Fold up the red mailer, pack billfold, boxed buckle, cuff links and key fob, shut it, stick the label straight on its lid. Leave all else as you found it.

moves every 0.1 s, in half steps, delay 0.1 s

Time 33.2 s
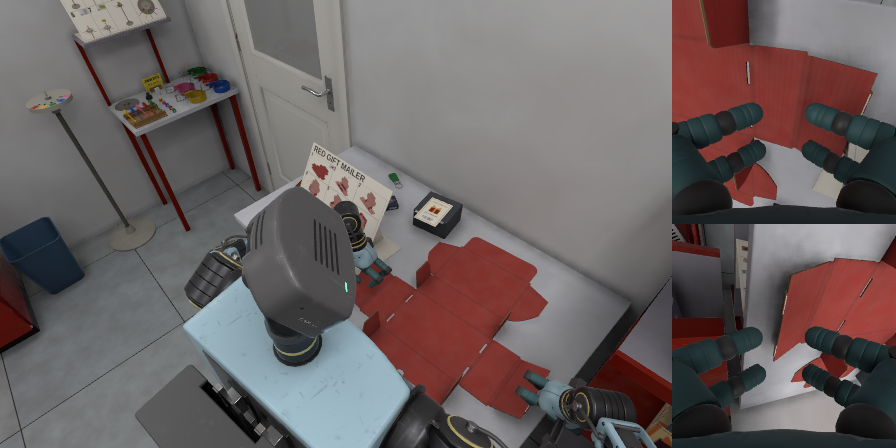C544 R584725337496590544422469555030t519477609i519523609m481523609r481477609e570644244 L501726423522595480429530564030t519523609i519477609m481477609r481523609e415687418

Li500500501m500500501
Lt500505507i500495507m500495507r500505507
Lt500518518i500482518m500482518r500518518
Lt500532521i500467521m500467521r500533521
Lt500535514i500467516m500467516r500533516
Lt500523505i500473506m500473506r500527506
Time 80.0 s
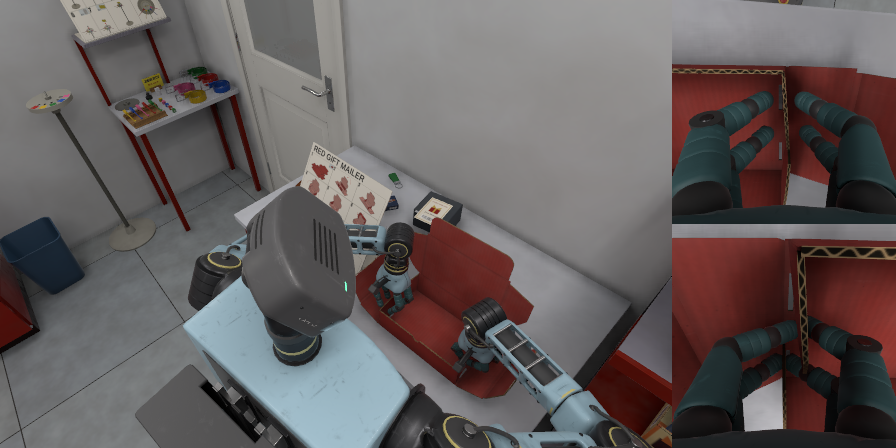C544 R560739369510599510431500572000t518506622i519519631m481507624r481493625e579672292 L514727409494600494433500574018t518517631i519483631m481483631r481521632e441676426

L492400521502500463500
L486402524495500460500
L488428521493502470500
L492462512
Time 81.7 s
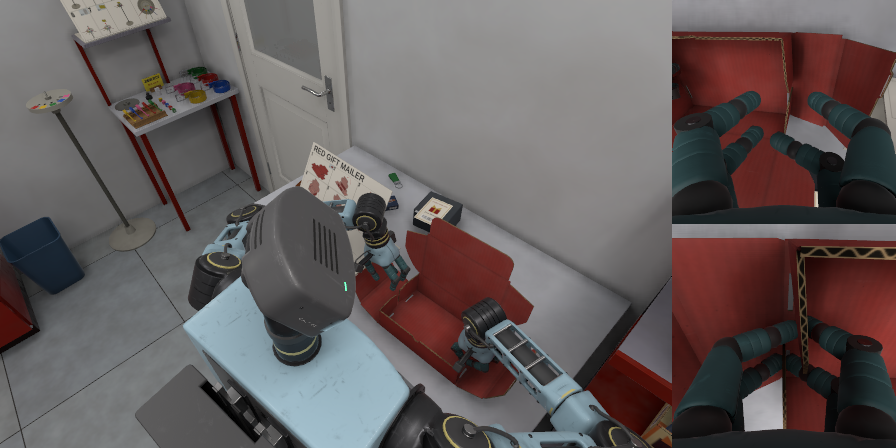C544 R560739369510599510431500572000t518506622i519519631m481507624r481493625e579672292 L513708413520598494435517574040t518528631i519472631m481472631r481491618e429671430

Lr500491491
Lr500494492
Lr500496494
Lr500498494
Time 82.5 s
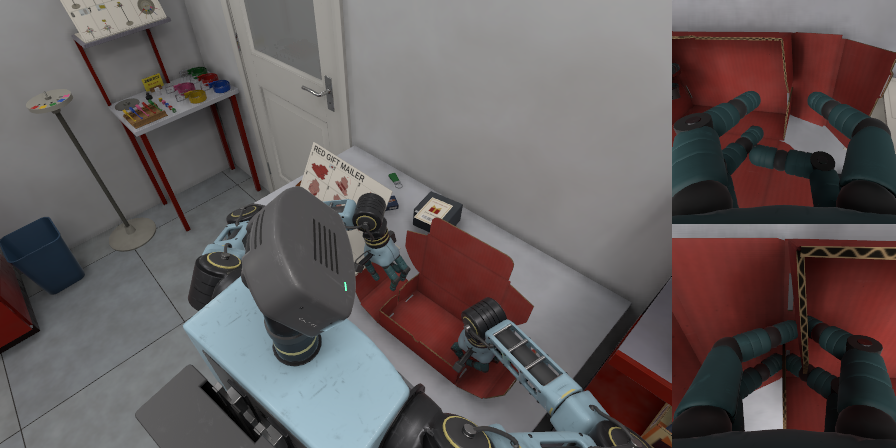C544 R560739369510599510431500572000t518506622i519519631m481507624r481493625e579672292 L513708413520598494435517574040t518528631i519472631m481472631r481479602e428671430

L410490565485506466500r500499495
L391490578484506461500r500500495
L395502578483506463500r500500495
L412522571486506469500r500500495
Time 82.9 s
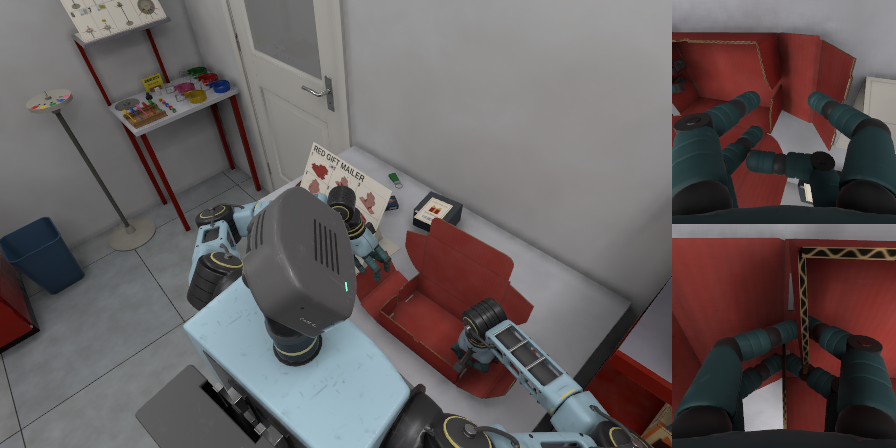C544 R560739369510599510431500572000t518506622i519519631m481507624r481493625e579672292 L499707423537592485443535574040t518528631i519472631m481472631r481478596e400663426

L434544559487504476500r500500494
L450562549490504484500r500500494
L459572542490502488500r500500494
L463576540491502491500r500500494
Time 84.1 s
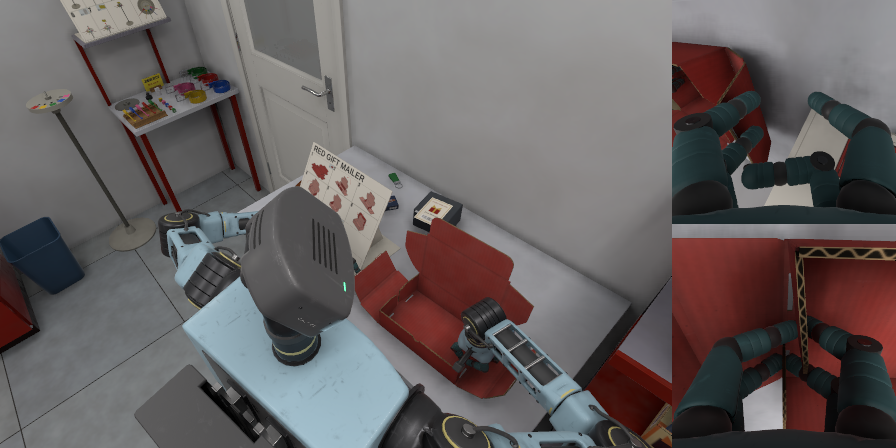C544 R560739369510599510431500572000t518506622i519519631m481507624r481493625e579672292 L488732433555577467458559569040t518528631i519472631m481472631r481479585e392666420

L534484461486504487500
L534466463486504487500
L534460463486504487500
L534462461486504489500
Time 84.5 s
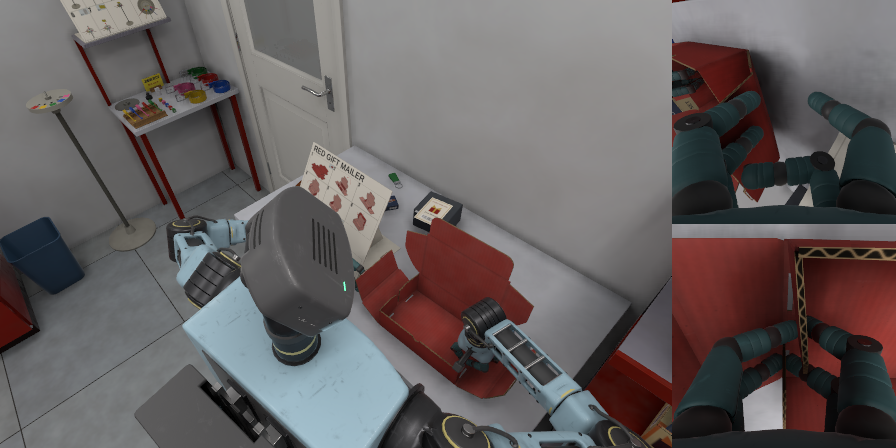C544 R560739369510599510431500572000t518506622i519519631m481507624r481493625e579672292 L494730427560570460464568564040t518528631i519472631m481472631r481479585e394669420

L538466458487504489500
L543472457489504490500
L547480458491504491500
L552486461491504491500i500499500e533526505
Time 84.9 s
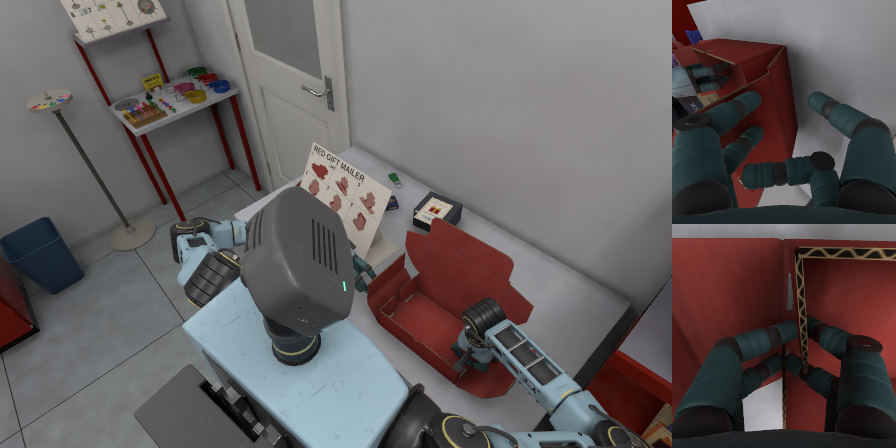C544 R560739369510599510431500572000t518506622i519519631m481507624r481493625e579672292 L501724420563563454470574560040t518528631i519472631m481472631r481479585e397672421

L555494465491504491500i500498501e538528505
L555500465i500497501
L554506466502500501500i500497501
L549510468513496511500
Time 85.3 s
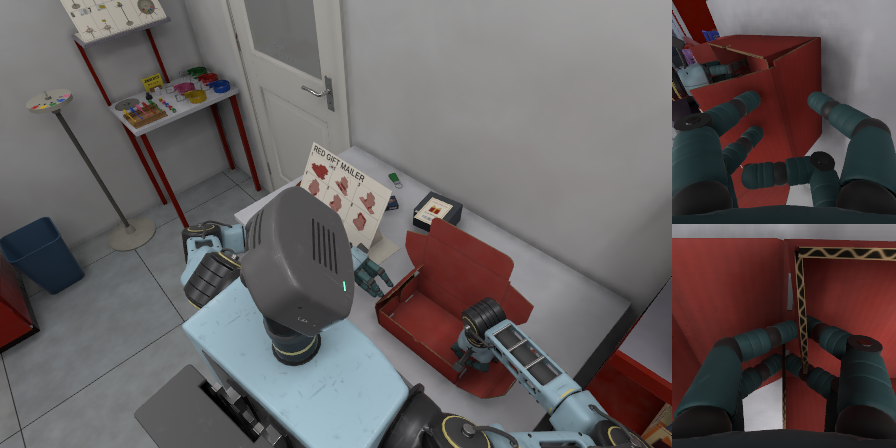C544 R560739369510599510431500572000t518506622i519519631m481507624r481493625e579672292 L510723414564558450474578557041t518528631i519471631m481472631r481479585e403676422

L540512473523492520500i500499500
L528510478532488529500i500501499
L520510483539486534500i500503499
L513508486542486536500i500505499
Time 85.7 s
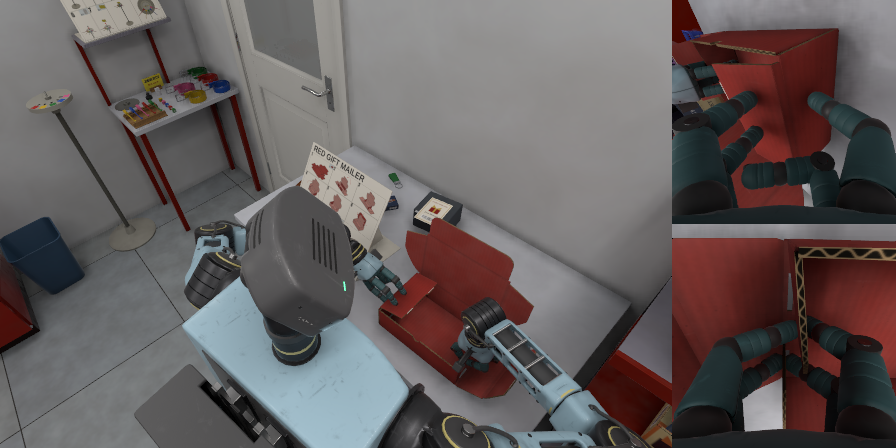C544 R560739369510599510431500572000t518506622i519519631m481507624r481493625e579672292 L516726410558571461463566565043t518528631i519470631m481472631r481478585e409676424

L512510488542486536500i500506499
L510510489542486536500i500506500
L510514489544484537500
L507520490544484537500i500502502
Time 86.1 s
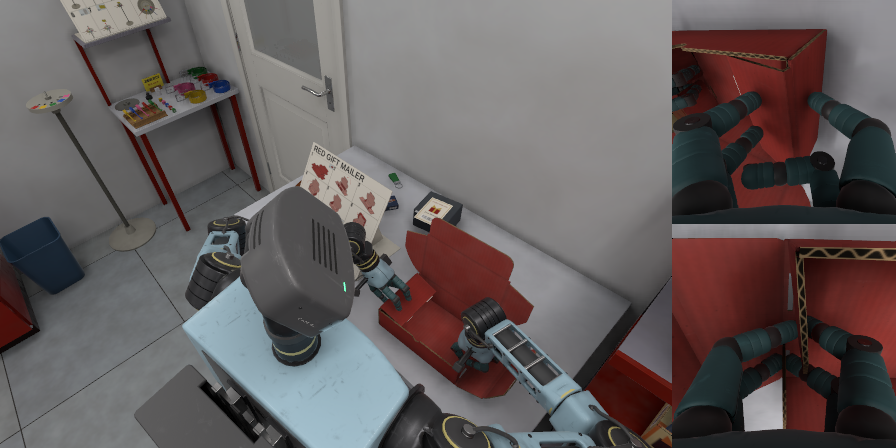C544 R560739369510599510431500572000t518506622i519519631m481507624r481493625e579672292 L518728409543589483446540574038t518528631i519475630m481472631r481478585e419676426

L505518494536488531500i500498502
L502512496523492520500i500495502
Li500493501
Li500493500
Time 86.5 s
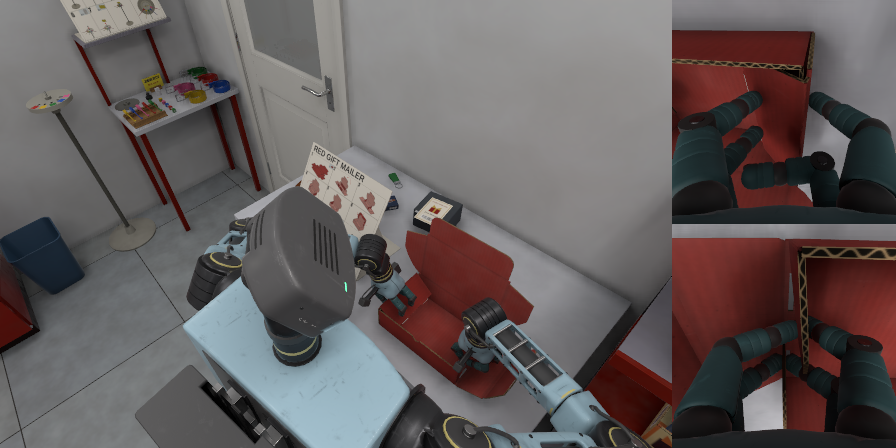C544 R560739369510599510431499572000t518506622i519519631m481507624r481493625e579672292 L518730408529596503437517576041t518528631i519472632m481472631r481478585e429678426

Li500495499
Li500499498
Li500504498
Li500508498
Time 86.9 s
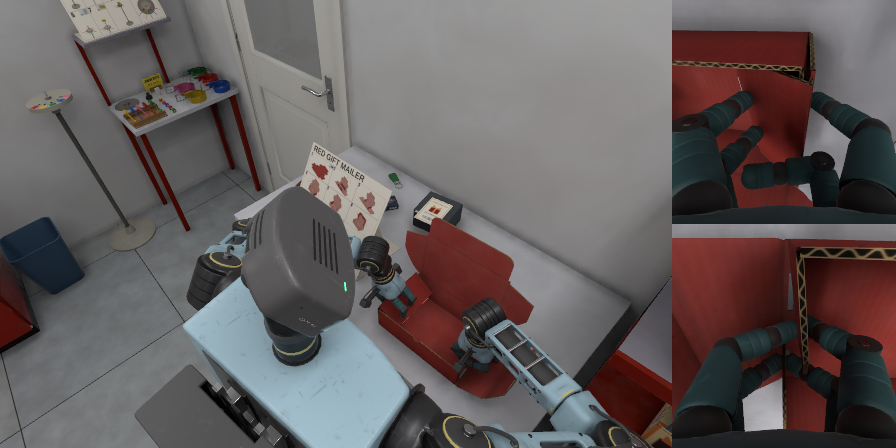C544 R560739369510599510431500572000t518506622i519519631m481507624r481493625e579672292 L518730408528596504436515576046t518528631i519466631m481472631r481478585e429678426

Li500513498
Li500513498
Lt501497500i500511500m500506500
Lt501496500i500506502m500510500
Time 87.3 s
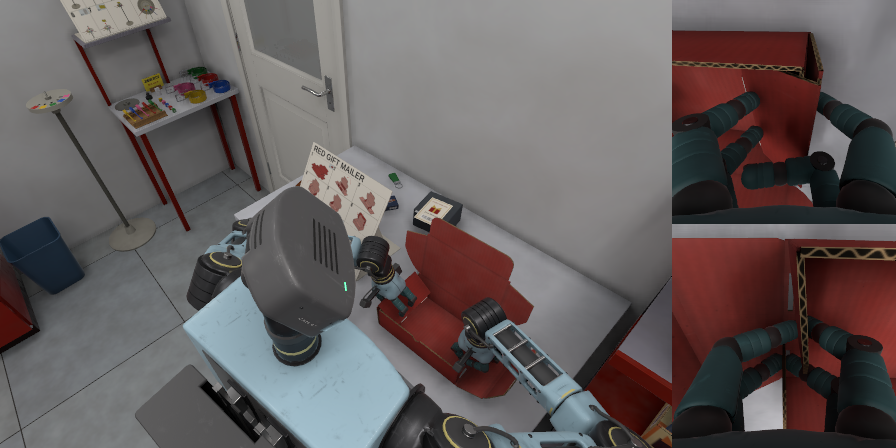C544 R560739369510599510431500572000t518506622i519519631m481507624r481493625e579672292 L518730408528596504436515576041t518530631i519473630m481472631r481478585e429678426

Lt501494500i500506502m500510500
Lt500493499i500506502m500510500
Lt499493499i500506502m500510499
Li500507502m500511499
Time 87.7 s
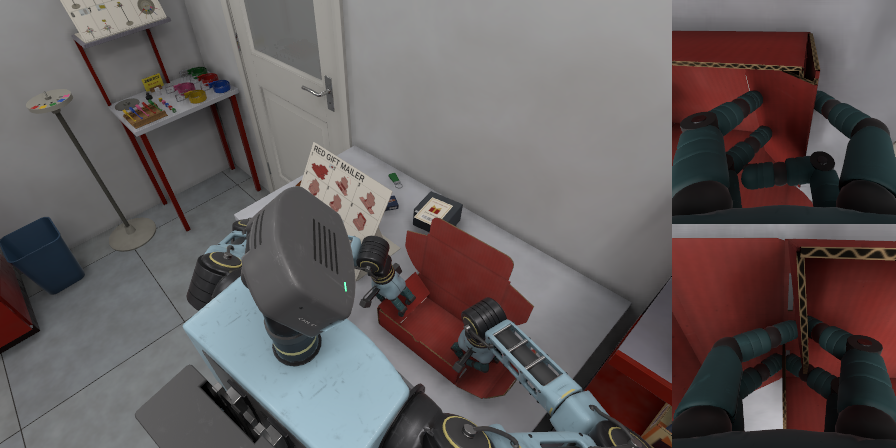C544 R560739369510599510431500572000t518506622i519519631m481507624r481493625e579672292 L518730408528596504437515576037t519528631i519475633m481483631r481478585e429678426

Lt499495498i500509500m500511498
Lt499497498i500508500m500512497
hold
hold
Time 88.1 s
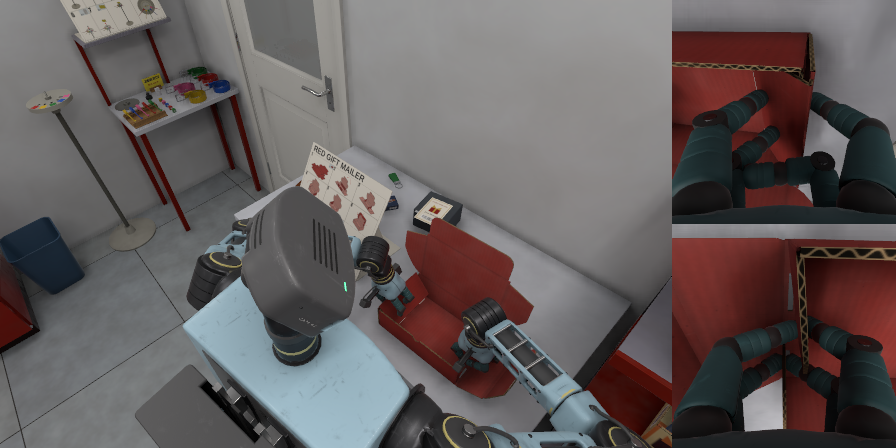C544 R560739369510599510431500572000t518506622i519519631m481507624r481493625e579672292 L518731408528596504437515576032t518527630i519480635m481490631r481479585e429678426

hold
hold
hold
L499508502
L497518501502500501500
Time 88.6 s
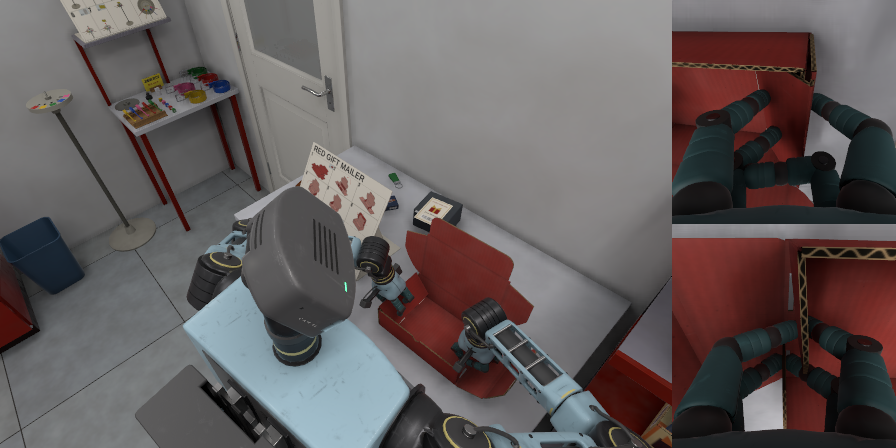C544 R560739369510599510431499572000t518506622i519519631m481507624r481493625e579672292 L518731408528596504437516576031t518527630i519481635m481491631r481479585e429678426

L497526501t501501501
L498530499505498504500t502504503i500504500
L502526496512494512500t503506503
L505528494521492521500t501502501
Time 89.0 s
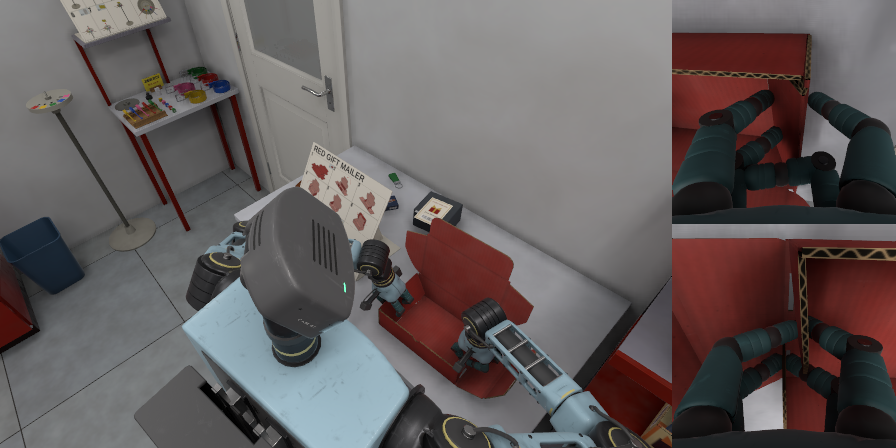C544 R560739369510599510431500572000t518506622i519519631m481507624r481493625e579672292 L518733409527596508436512576030t519530632i519484635m481492630r481479583e430679425

L506526492517492520500t500499499i500502500r500499503
L504522491r500497503
L501510494t499498499r500496502
L499500497
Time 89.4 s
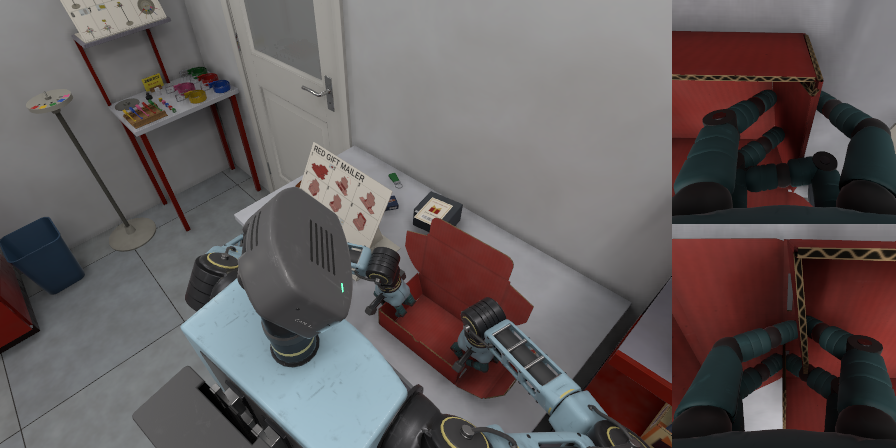C544 R560739369510599510431500572000t518506622i519519631m481507624r481493625e579672292 L518733408519597517432501574027t519529631i519486635m481493630r481480583e436680425

L499496497
Lr500499501
Lr500499500
Li500502500
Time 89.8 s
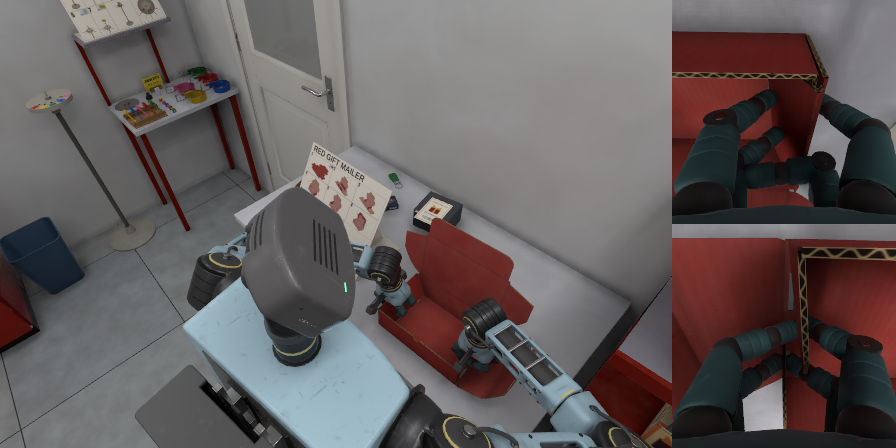C544 R560739369510599510431499572000t518506622i519519631m481507624r481493625e579672292 L519733408518597516433500574026t519528631i519486635m481493630r481479585e436680425

Li500504500m500506498r500498500
Li500505500m500507498r500497499
Lt500486500i500506497m500511494
Lt500483499i500506496m500512493
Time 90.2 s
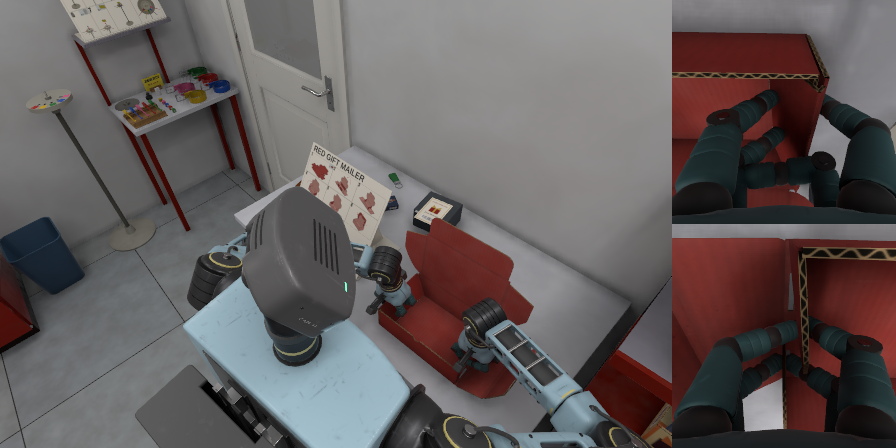C544 R560739369510599510431499572000t518506622i519519631m481507624r481493625e579672292 L519733408518597516433501574023t519527632i519488635m481494629r481479585e437680425

Lt500482498m500511494r500497498
Lt500479495i500502499m500509496r500498499
L502500496500500500500t500478493r500499500
Lt500478491
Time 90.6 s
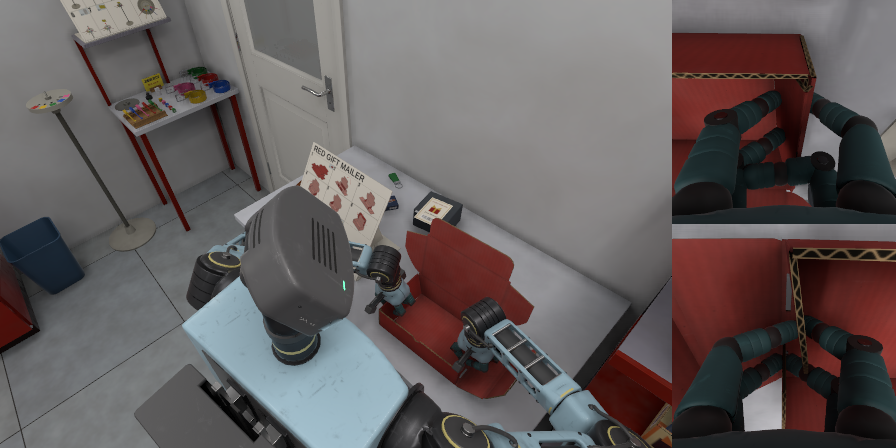C544 R560739369510599510430500572000t518506622i519519631m481507624r481493625e579672292 L518733409518597516433500574013t519519632i519490633m481494629r481479585e436679425

Lt500482491i500503499m500511495r500500499
hold
Rt501507497
Rt502511495
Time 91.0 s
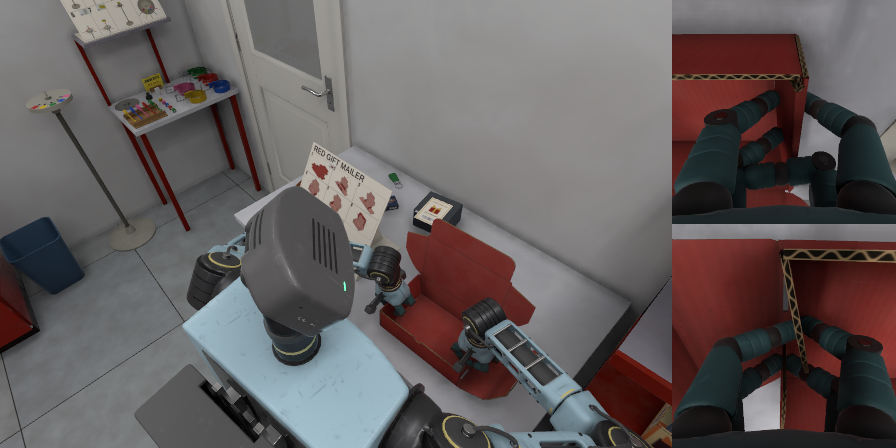C544 R560739369510599510430500572000t518506622i519519631m481507624r481493625e579672292 L518733409518597516433500575012t519517631i519489633m481494629r481479584e436680425

Rt502515492
Rt502516490
Rt501518487
Rt501519483
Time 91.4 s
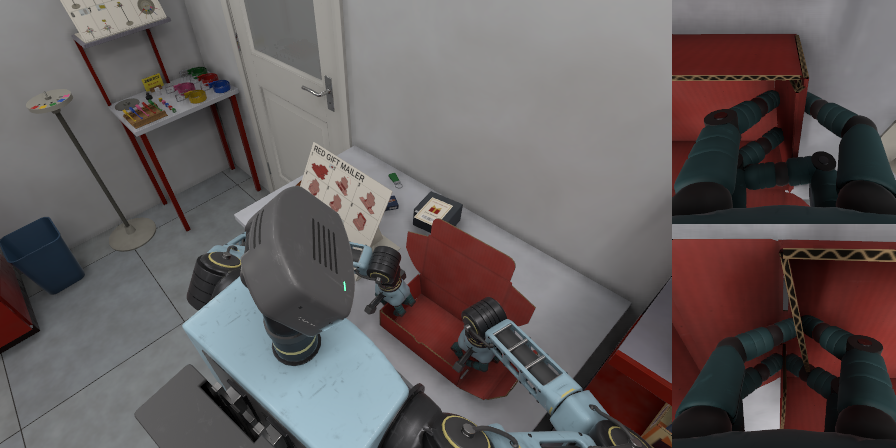C544 R560739369509599510430500572000t519507623i519520631m481507625r481493625e579672292 L518733409518597516434500575012t519517631i519489633m481494629r481479584e436679425

hold
hold
Lt500503500i500505497r500499500
Lt500506501i500509496
Lt500506501i500508496
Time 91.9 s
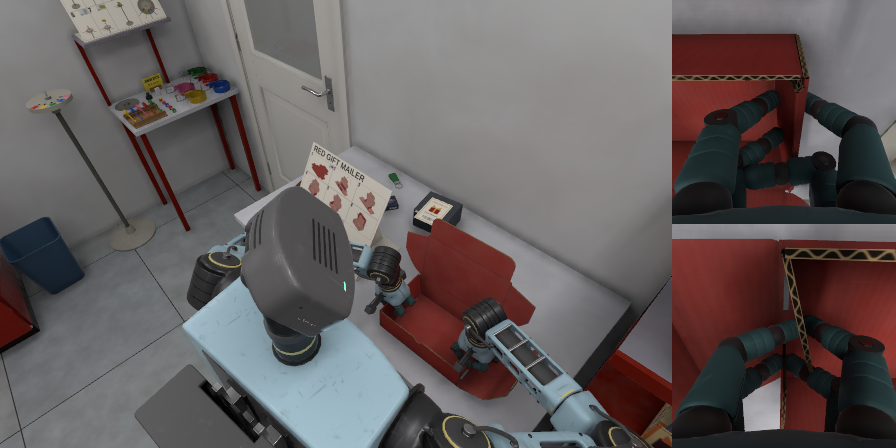C544 R560739369510599510430500572000t519508622i519521631m481507625r481493625e579672292 L518733408518597516434500575014t519520631i519491633m481495628r481479585e436680425

hold
Lt499497499r500499500
Lt499492498
Lt499487497
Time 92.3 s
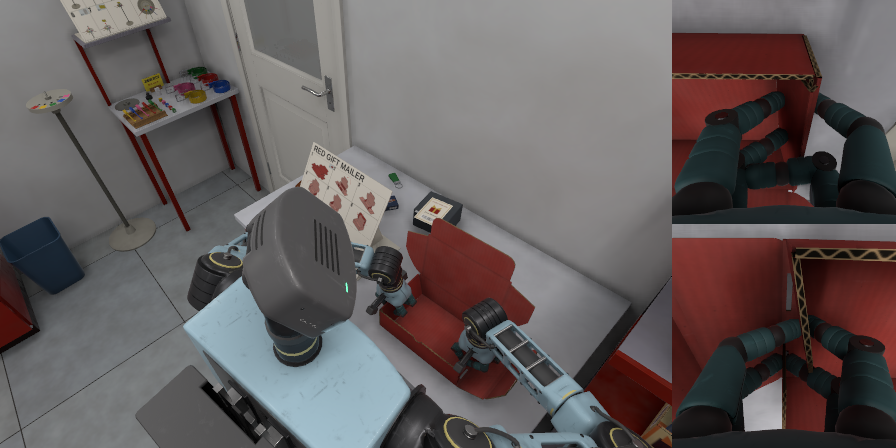C544 R560739369510599510430499572000t519509622i519522631m481507624r481493625e579672292 L519733408518597516433500574015t518524632i519494631m481497627r481480585e437680425

hold
Lt501495499
Lt502494499
Lt502492498
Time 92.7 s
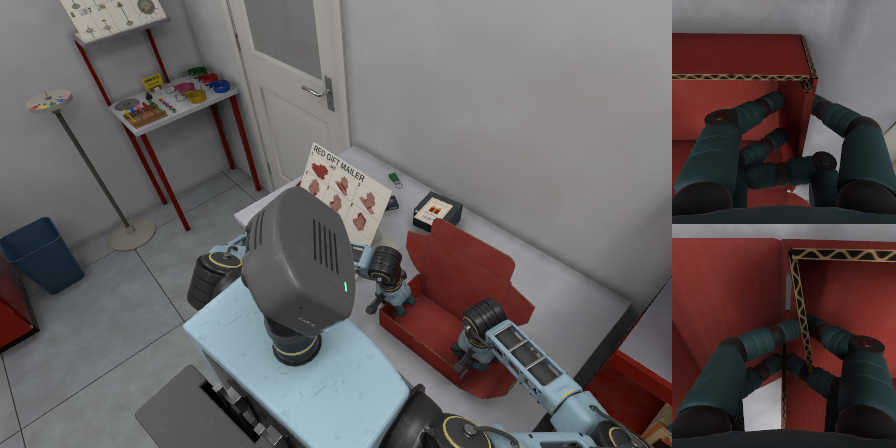C544 R560739369510599510430499572000t519509622i519522631m481507624r481493625e579672292 L519733408518597516433500574013t519522632i519493631m481497628r481480585e437680425

Lt502490498
Lt501487497
Lt500486496
L499502497t499485495
L499508497502498501500t498484494
L498514499503498504500t498483493
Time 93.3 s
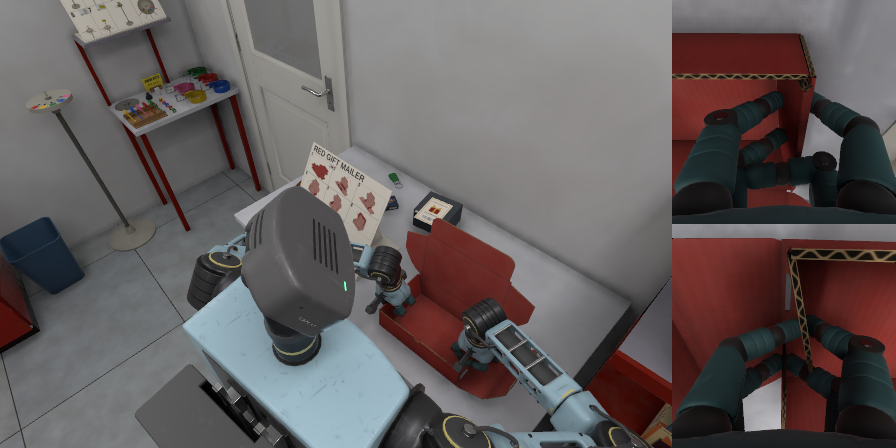C544 R560739369510599510430500572000t519509622i519522631m481507625r481493625e579672292 L518733408518597516433500574011t519520631i519493631m481496628r481480585e436680425

L498520499503498504500t498483493
L498520499503498504500t499484493
Lt500485494r500498501
hold
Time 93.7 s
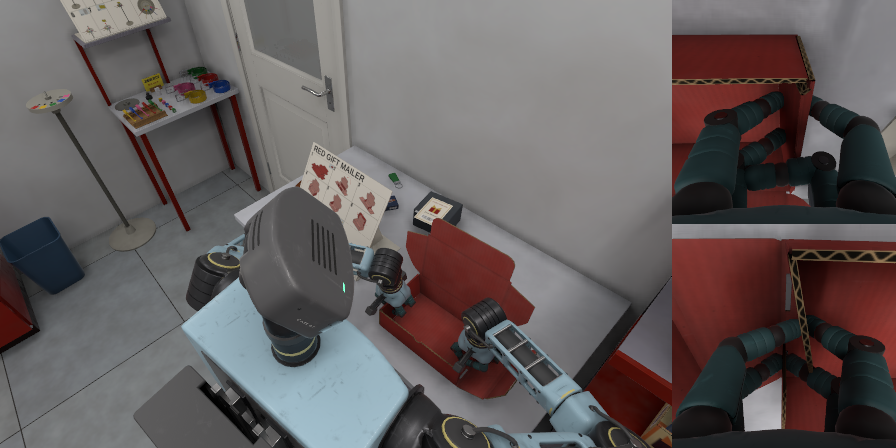C544 R560739369510599510430499572000t519509622i519522631m481507625r481493625e579672292 L518734409516597519433496574009t517518630i519494631m481496627r481479583e438680424

Lt502502501r500499501
Lt503503502r500499502
Lt503504502r500498503
L498518499t502502502i500504498
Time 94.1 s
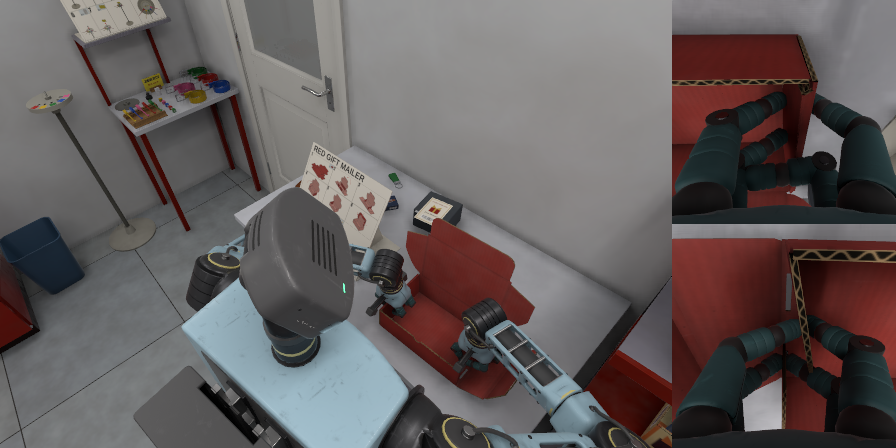C544 R560739369510599510431499572000t519509622i519522631m481507625r481493625e579672292 L518734408516597519433496574010t520522632i519496630m481498627r481480584e438680424

Lt500498501i500504498r500497502
Lt498495499i500505497r500496501
hold
L497516501499498502500t498498498r500499501
L497518501504496506500t498499498i500505497m500508496r500499501
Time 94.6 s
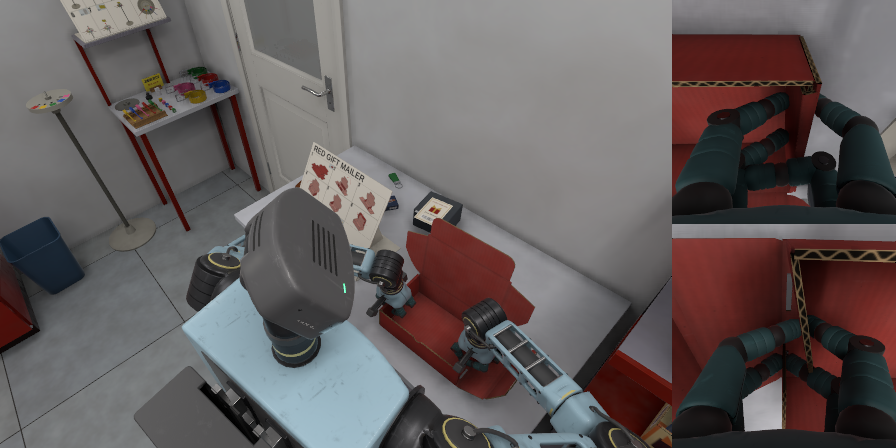C544 R560739369510599510431499572000t519509622i519522631m481507625r481493625e579672292 L518734408516597519433497574008t519522632i519498629m481498627r481479584e438680424

L497520501510494512500t498499498m500509495r500498500
L495524502516494517500t498496498r500498500
L495526502517494520500t499494498
L494526504517494520500t501492498
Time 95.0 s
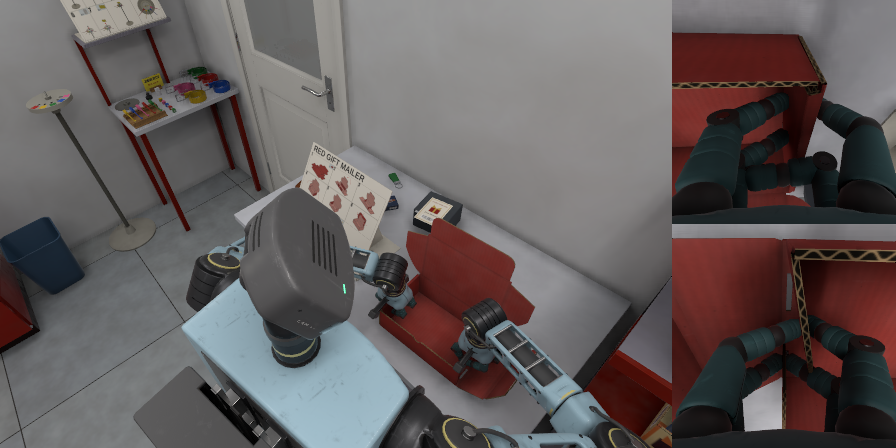C544 R560739369510599510431499572000t519509622i519522631m481507625r481493625e579672292 L518734409511596526431488571008t517521630i519497629m481498626r481481583e443680423

L492526503515494519500
L491528505515494519500t502499501
L490528506515494519500t502500501
L488528507515494519500t503499501
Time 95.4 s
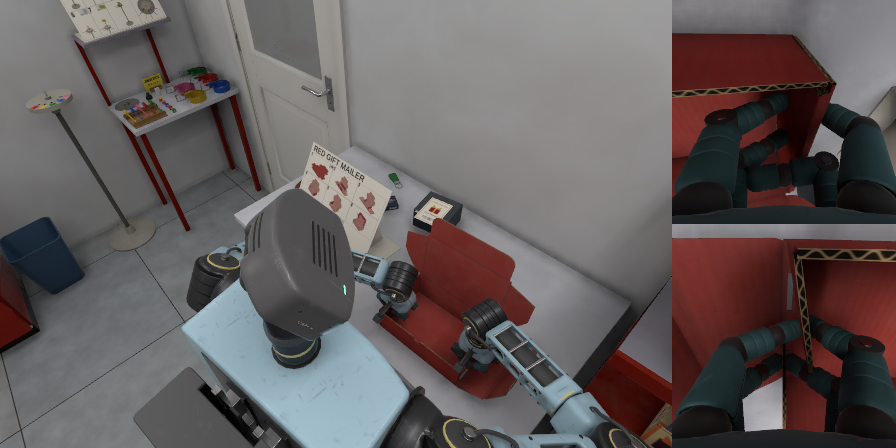C544 R560739369510599510431499572000t519509622i519522631m481507624r481493625e579672292 L518735409501594535430476567008t518520631i519497628m481498626r481482583e449681421

L487528509514494518500t502498501
L487528509509496513500t501497500i500503499m500505498
Lt499496499r500498500
L489524508496500500500
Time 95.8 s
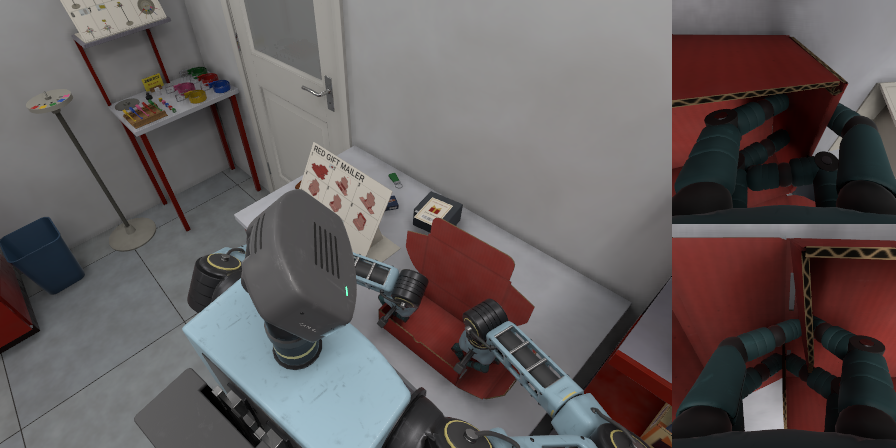C544 R561739369510599510431499572000t519509622i519522631m481507624r481493625e579672292 L518735409494590543431465563008t520520632i519497628m481499626r481482584e453681419

L492522507487502494500
L493522505481504489500t498499498e466498515
L494522504480506486500t498500498i500502499m500503499
L496522505478506485500t498500498r500499501
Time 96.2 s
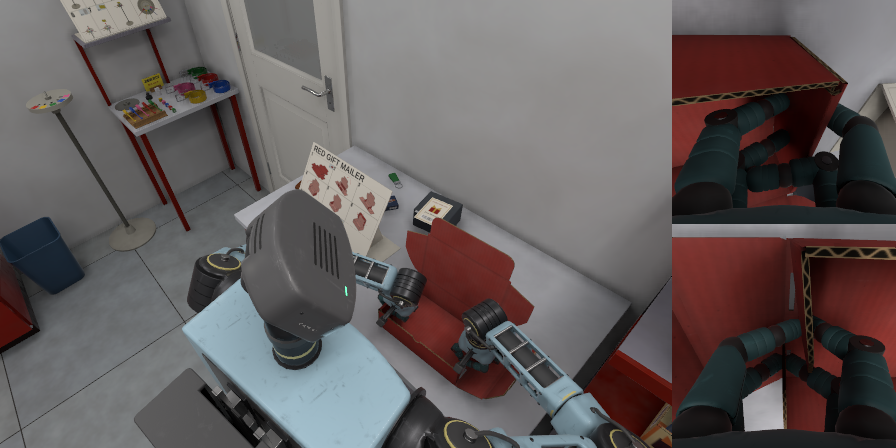C544 R560739369510599510431499572000t519509622i519522631m481507624r481493625e579672292 L518735409498593538430472566008t519521632i519497628m481499625r481481582e449680421

L496522503478506485500t498497498
L496522503483504489500t499494498
L496522505t501493499
hold
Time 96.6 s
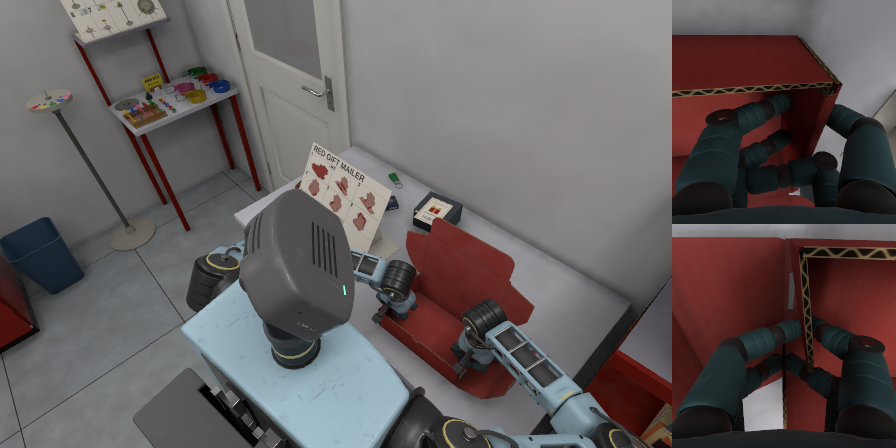C544 R560739369510599510431499572000t519509622i519522631m481507624r481493625e579672292 L518735408507595530431483570009t517524631i519498627m481499625r481481581e445680423

hold
hold
L496518505491500496500t501494500
L496512505487502494500t501491499
L496504503485502490500t502487498
